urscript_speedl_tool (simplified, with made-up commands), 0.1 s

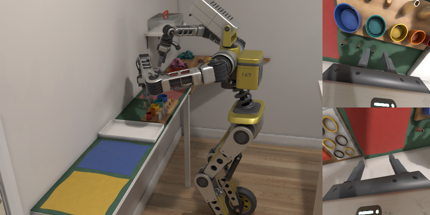R -27 674 2226, -25 96 8, -28 0 -96, 71. L -115 770 1929, 1 100 0, -28 0 -96, 36. Base. Camera 856, -2 40 92, 100 4 0

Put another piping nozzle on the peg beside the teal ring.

right: speedl(in_tool([0.000, 0.000, 0.000, 0.00, 0.00, 0.00]), a=5)
right: rq_move(89)
left: speedl(in_tool([-0.040, -0.018, 0.087, 0.00, 0.00, 0.00]), a=5)
left: rq_move(171)
set_base([0.000, 0.000, 0.00])
